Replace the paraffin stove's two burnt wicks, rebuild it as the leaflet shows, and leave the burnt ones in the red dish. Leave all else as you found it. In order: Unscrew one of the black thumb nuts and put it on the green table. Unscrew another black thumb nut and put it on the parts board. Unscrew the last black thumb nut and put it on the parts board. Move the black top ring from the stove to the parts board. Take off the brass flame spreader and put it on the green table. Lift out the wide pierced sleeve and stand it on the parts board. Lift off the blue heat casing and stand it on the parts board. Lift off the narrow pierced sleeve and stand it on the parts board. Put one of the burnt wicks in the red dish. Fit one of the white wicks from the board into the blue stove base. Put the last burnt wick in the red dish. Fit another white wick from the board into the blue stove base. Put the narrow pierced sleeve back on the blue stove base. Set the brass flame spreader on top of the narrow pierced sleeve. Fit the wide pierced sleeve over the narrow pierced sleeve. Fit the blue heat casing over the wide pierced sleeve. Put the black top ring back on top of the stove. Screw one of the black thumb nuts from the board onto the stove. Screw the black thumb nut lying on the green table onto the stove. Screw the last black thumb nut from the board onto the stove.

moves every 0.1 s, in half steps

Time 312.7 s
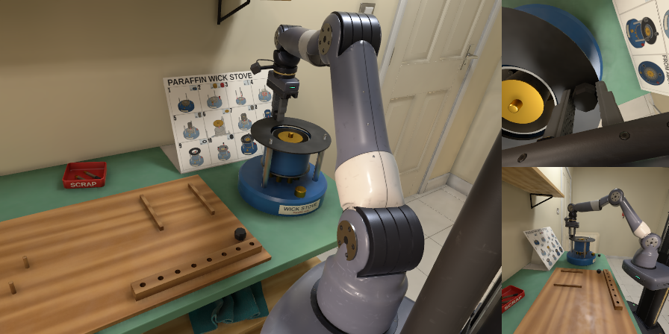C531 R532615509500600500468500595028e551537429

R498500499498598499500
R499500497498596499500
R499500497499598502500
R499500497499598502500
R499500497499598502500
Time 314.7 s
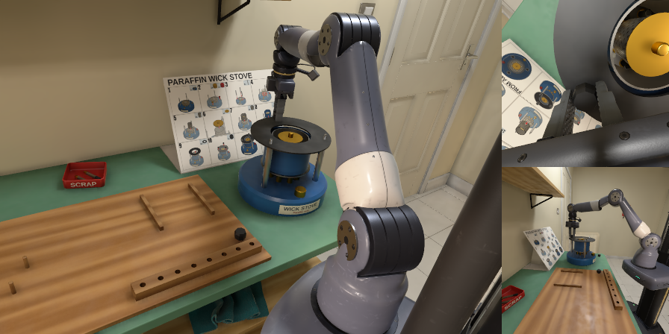C531 R532615509500600500509500400028e551537429

R498500499502534501500
R498500499502534501500
R498500499502534501500
R498500499502532501500
R498500499502524501500
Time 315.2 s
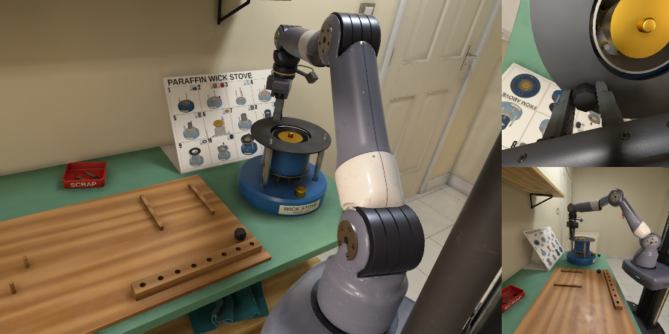C531 R532615509500600500479500402028e551537429

R498500499500516500500
R498500499500514500500
R498500499502514501500
R501498498500496500500
hold
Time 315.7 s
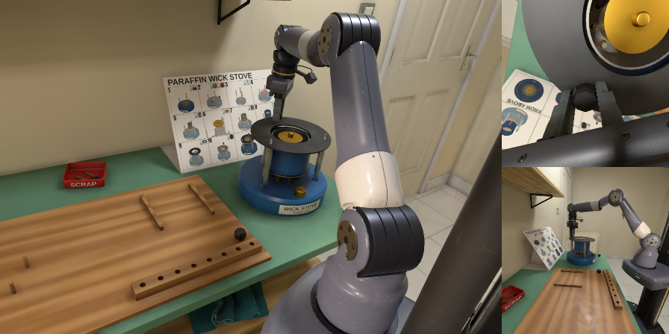C531 R532615509500600499473500404028e551537429

hold
hold
hold
R501498498500498500512
hold
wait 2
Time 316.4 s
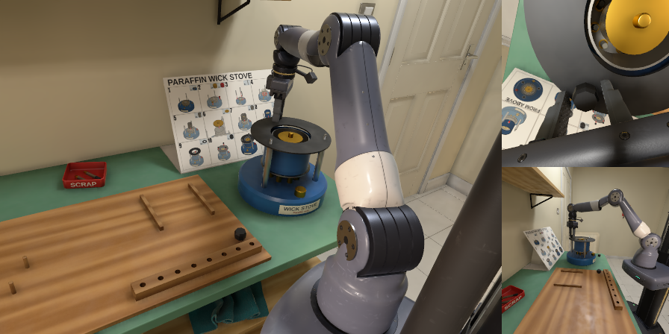C531 R532615509500600499474499403040e551537429

R499490497
R499472497
R508456491502498501500
R527450477502492501500
R543454464501486498500
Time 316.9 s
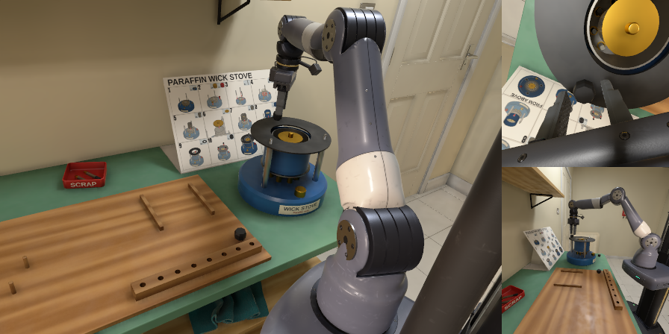C531 R535607507500600500477500403040e552534426

R551470459501478498500
R552486458500470500500
R553492456500466500500
R555494453500464500500
R560496449498466499500
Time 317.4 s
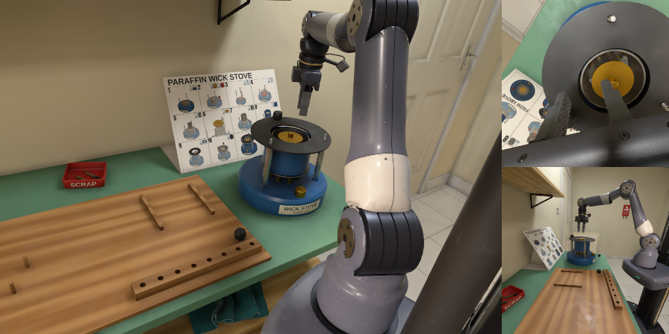C531 R549603496500600501505501400040e559524413

R565498445498466499500
R570498441500464500500
R573502440500464500500
R570510441500464500500
R564520446498464499500
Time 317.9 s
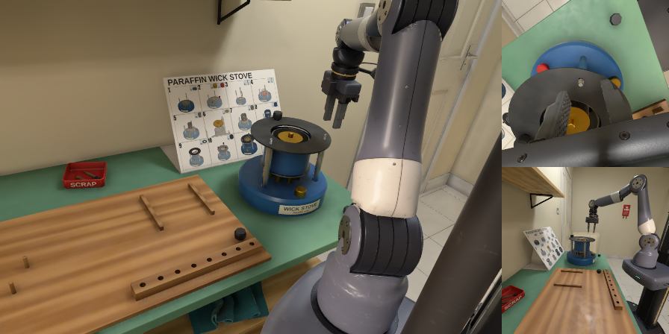C531 R568604480499600501538501408040e566517400

R558530452498464499500
R552542458500464500500
R547552462501466498500
R543566464501466498500
R537582469498466499500
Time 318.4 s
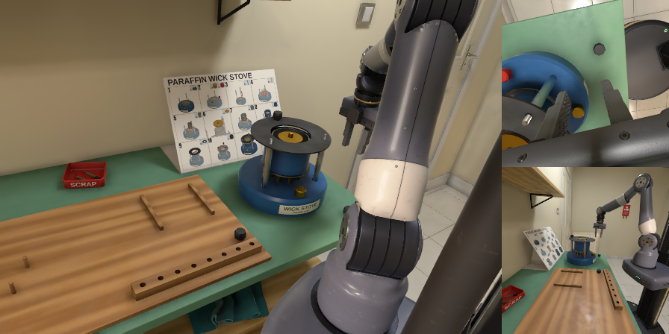C531 R582617468499600501567501426040e570516396

R530592477498470499500
R521598483501472498500
R516600487501474498500
R510596492500478500500
R505582496500482500500
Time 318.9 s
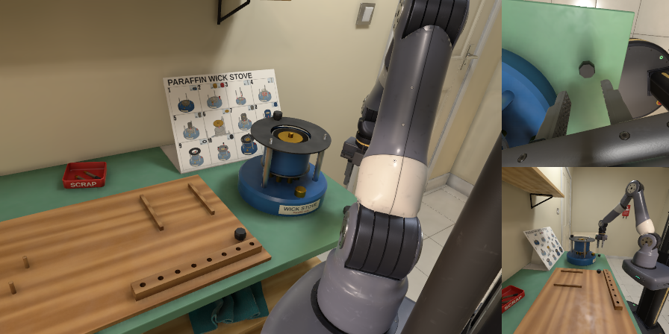C531 R588644464499600500584500446040e575522409

R501562498500486500500
R500536500500492500500
R500516500
hold
R499498497
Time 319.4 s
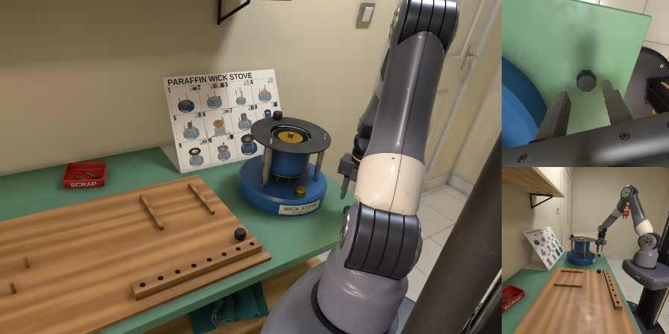C531 R588653464499600500588500452040e577526415

hold
R500500500501502498500
R500504500501508498500
R501508498500514500500
R501512498500520500500
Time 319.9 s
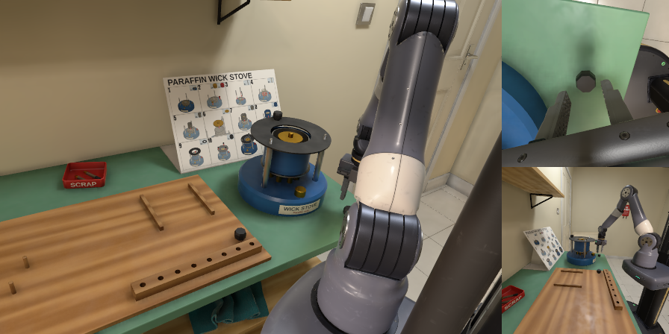C531 R588654463500600500585500447040e577526416

R500516500500524500500
R500518500500526500500
R501520498500524500500
R501524498500516500500
R500530500
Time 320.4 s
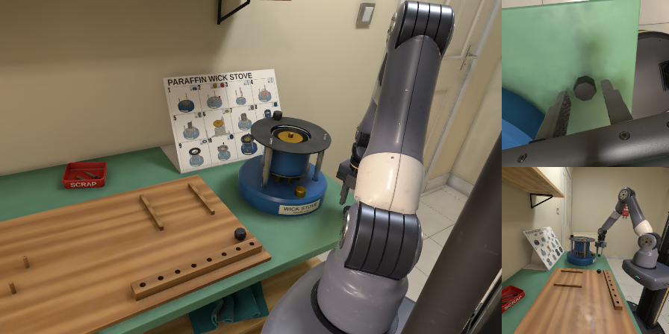C531 R588660463500600500572500430040e578529420

R500530500502502501500
R500524500
hold
hold
R499500497500500500481
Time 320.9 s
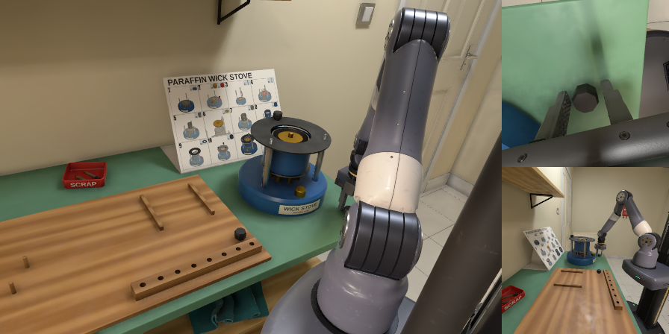C531 R588665463500600500571501429040e579532423

R499500497
hold
R500498500
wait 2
R500500500500500500492
hold
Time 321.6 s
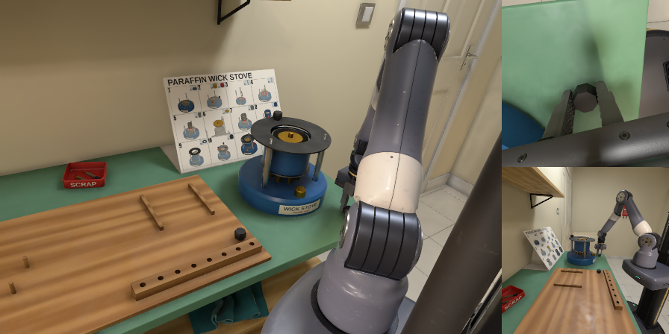C531 R588665463500600500571500429028e579532423

hold
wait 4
R499480502501496498500
R500458500501490498500
R499432497500472500500
R498414499499454502500
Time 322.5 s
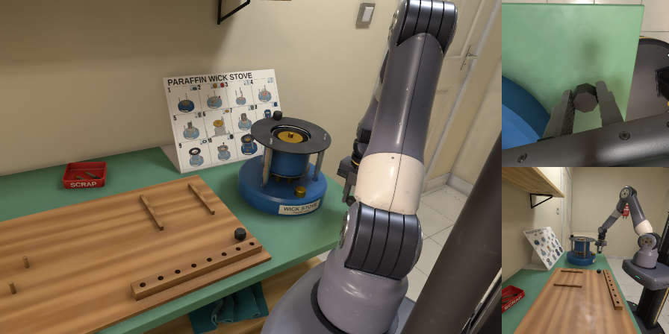C531 R588654464500600501581500441028e577527417

R497408501500444500500
R497410501500440500500
R494416501498440499500
R493420503498440499500
R492426504500440500500
